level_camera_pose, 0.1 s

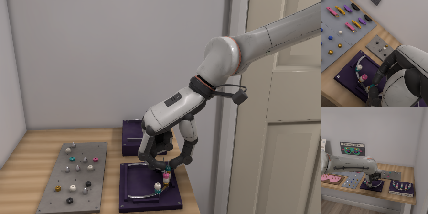R 19 402 646, -1 100 0, -98 -1 -20, 0, tips 25 51 155, 26 80 157, 9 64 89, -14 61 79, -31 59 72. Base. Camera 440, 0 36 93, 100 -1 0
R505600411499600500402499480000t500500500i500500500m500500500r500500500l500500500 B500500500

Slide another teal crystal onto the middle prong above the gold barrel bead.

R505601411499600500402499480003t500497500i499502500l501499501
